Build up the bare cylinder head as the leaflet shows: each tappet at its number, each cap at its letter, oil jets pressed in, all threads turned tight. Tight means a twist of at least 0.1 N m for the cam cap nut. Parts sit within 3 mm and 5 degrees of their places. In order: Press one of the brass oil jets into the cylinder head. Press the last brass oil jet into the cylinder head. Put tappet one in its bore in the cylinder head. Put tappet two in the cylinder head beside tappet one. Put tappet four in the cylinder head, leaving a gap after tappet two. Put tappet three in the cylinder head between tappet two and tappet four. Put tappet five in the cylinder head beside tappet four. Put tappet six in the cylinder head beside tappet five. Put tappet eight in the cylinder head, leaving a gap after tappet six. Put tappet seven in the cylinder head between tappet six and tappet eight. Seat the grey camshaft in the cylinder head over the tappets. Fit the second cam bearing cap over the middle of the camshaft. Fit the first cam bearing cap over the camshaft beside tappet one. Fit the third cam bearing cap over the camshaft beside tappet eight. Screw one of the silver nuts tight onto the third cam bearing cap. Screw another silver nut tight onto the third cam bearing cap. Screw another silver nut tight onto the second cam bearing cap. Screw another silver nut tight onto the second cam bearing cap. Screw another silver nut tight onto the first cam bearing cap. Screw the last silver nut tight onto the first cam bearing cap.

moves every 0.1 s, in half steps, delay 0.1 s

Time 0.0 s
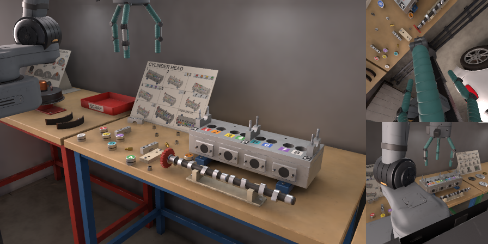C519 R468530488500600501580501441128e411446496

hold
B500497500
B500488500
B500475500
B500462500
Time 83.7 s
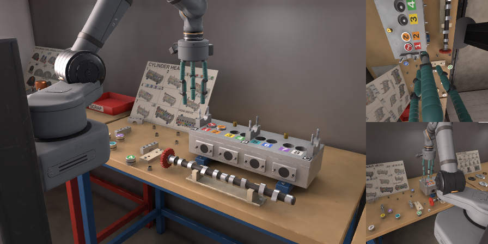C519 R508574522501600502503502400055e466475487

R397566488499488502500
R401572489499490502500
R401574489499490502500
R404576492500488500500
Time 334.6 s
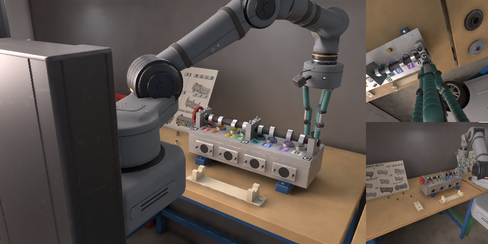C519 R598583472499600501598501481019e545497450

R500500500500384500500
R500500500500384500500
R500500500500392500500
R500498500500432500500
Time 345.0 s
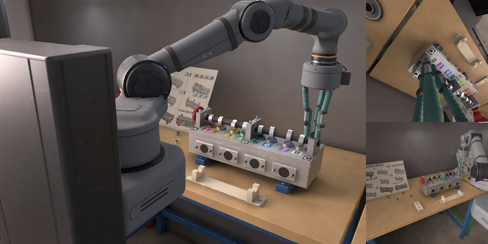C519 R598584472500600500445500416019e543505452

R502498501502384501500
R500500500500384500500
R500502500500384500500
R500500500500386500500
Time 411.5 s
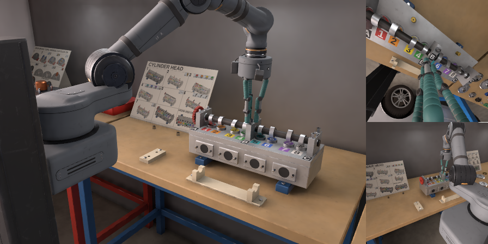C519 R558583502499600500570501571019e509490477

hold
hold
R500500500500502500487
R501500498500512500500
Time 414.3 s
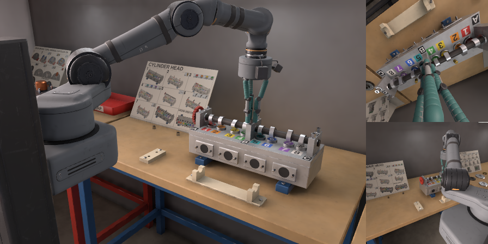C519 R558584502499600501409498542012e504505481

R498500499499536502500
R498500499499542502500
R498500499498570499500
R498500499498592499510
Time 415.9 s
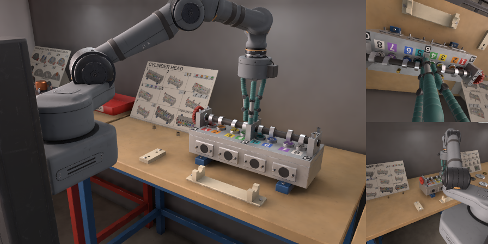C519 R558584502499600500411499455019e505501481

R502498501503384500500
R500500500502386501500
R500500500502386501500
R500500500502384501500
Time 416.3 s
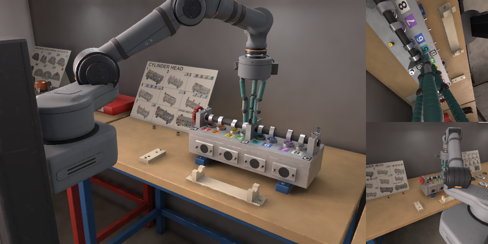C519 R558584502499600500476500403019e506498480

R500500500500384500500e501490498
R500500500500384500500
R499500502502386501500
R500500500502386501500
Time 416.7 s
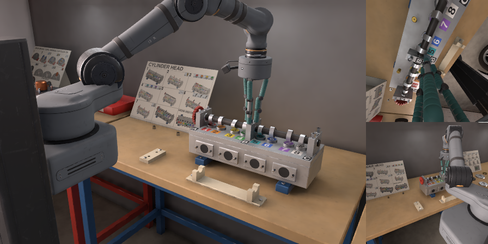C519 R558584502499600500560501420019e506495479

R501500498502384501500
R500500500500382500500
R500500500500384500500e503494497
R500500500502384501500
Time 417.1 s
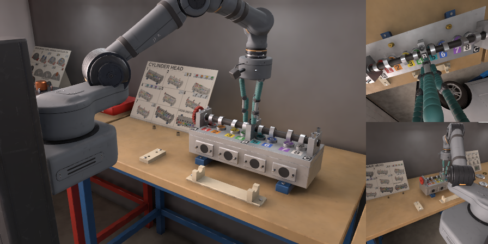C519 R558584502499600500600501494019e508492478

R500500500502384501500
R500500500500394500500
R500500500500434500500
R500500500500476500500
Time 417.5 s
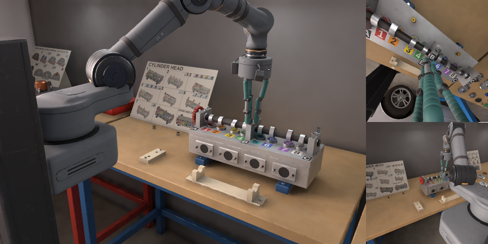C519 R558584502499600500571501571019e509490477

hold
hold
R500500500500504500488
R500500500500512500500
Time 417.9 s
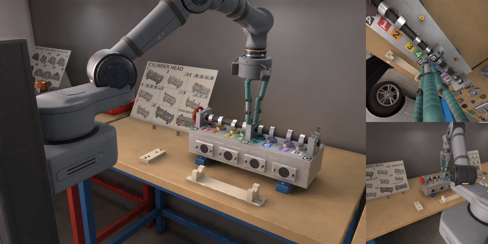C519 R558584502499600500562501578019e509490477

R500500500500552500500
R500500500500594500500
R500500500500612500500
R500500500500614500500e494514508
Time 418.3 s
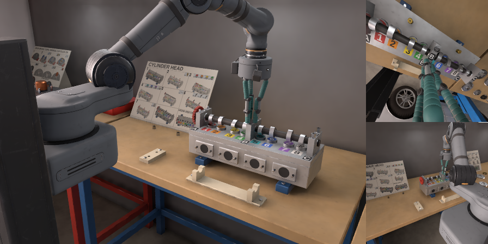C519 R558584502499600500587501549013e509491477

R500500500500614500500
R500500500498616499500
R500500500498616499500
R500500500500614500500
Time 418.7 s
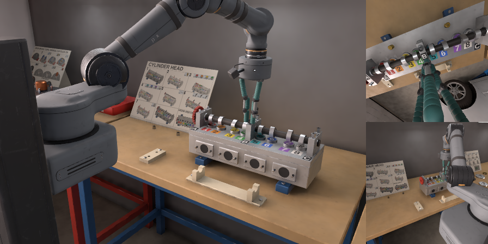C519 R558584502499600500594501466012e507493479

R500500500500616500500
R500500500500616500500e493518505
R500500500500614500500
R500500500498614499500
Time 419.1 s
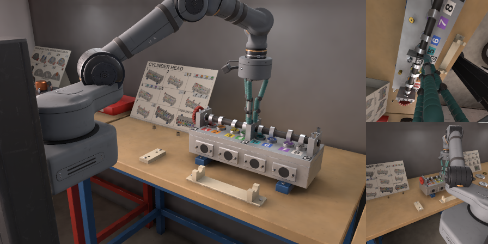C519 R558584502498600500535501406012e506496479

R500500500498614499500
R500500500498614499500
R500500500500614500500
R500500500500614500500
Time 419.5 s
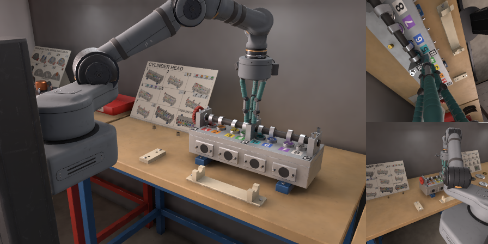C519 R558584502498600500451499413012e505499480

R500500500498614499500e493520505
R500500500498616499500
R500500500498616499500
R500500500498614499500
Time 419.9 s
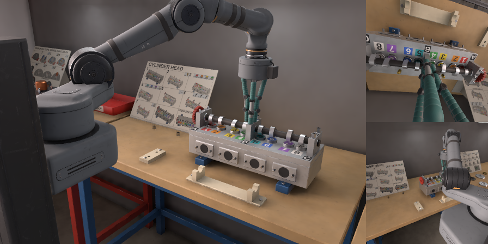C519 R558584502498600500402499480012e505503481

R498500499500614500500
R498500499500616500500
R498500499499616502500e499524502
R498500499497608500510
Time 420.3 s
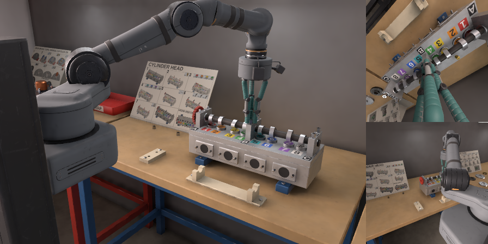C519 R558584502499600501421498562012e504505481

R498500499497570500507
R500500500500520500500
R500500500502458501500
R500500500500408500500
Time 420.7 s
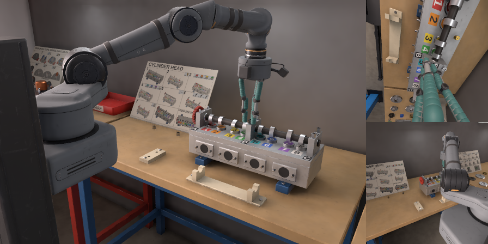C519 R558584502499600500462499592019e504509481

R502500501500386500500
R499500502502384501500
R500498500502384501500
R500500500500384500500e500486500
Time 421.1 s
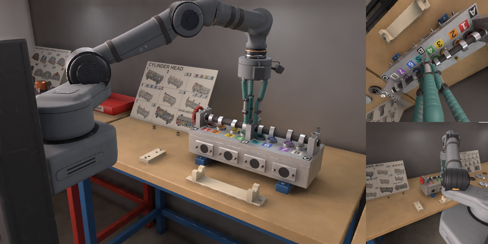C519 R558584502498600500409498540019e504505481

R500500500501384498500
R500500500502384501500
R501498498502384501500
R503500500502384501500
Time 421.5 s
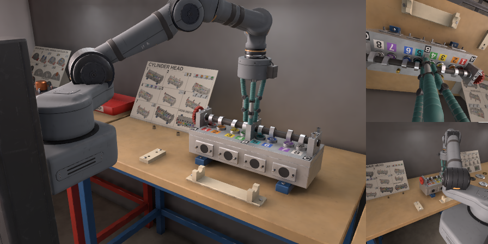C519 R558584502499600500411499455019e505501481

R500500500502384501500
R499500502500386500500e500492500
R500500500500384500500
R500500500502384501500
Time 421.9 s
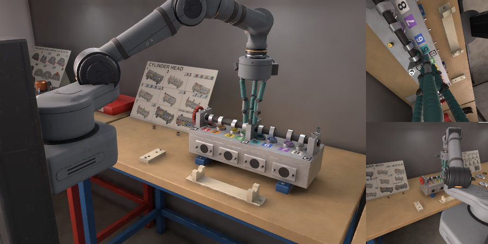C519 R558584502499600500476499403019e506498480

R501500498502384501500
R501500498502386501500
R499498502502384501500
R499500502502384501500
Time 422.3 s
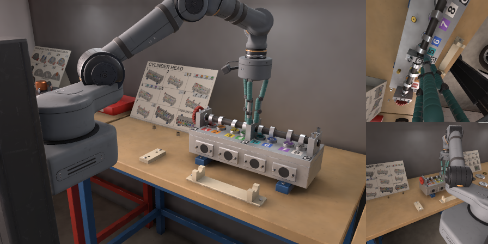C519 R558584502499600500559501419019e507495479

R500500500502384501500e503496497
R501500498500386500500
R500500500500384500500
R500500500502384501500
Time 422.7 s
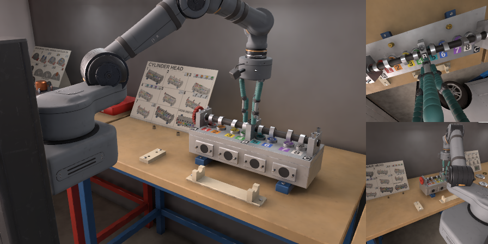C519 R558584502499600500600501494019e507493479

R502500501502384501500
R500500500500394500500
R500500500500434500500
R500500500500476500500
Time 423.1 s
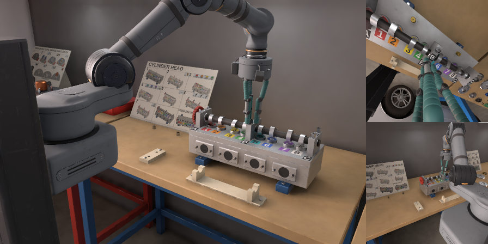C519 R558584502499600500571501571019e509490477

hold
hold
R500500500500504500487
R500500500500512500500
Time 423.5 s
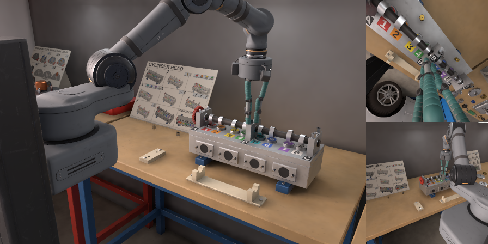C519 R558584502499600500562501578019e509490477

R500500500500550500500
R500500500500592500500
R500500500500612500500
R500500500500616500500
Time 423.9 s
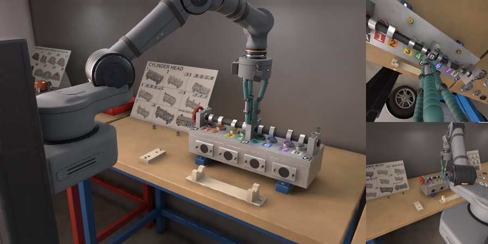C519 R558584502498600500586501550013e509491477

R500500500498614499500e489516509
R500498500498614499500
R500498500498614499500
R500498500500614500500
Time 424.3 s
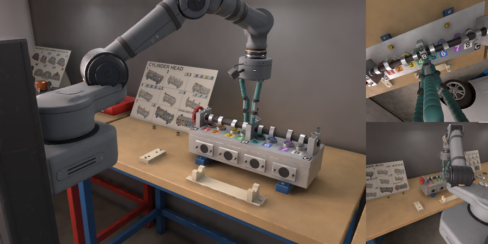C519 R558584502499600500594501467012e507494479

R500498500500616500500
R500498500498616499500
R500498500498614499500
R500498500498614499500
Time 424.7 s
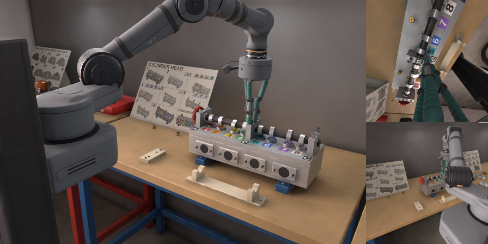C519 R558584502498600500536501407012e507496480

R500498500498614499500
R500498500498616499500e492518503
R500498500500614497500
R498498499498610499500
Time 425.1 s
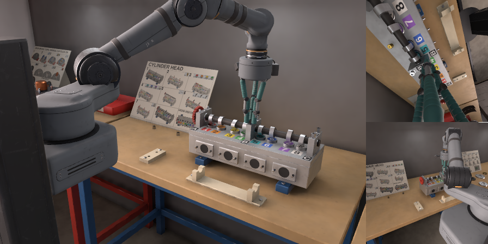C519 R558584502498600500452499412012e506499480

R500498500498590499500
R500498500500570500500
R498498499500560500500
R498498499500558500500
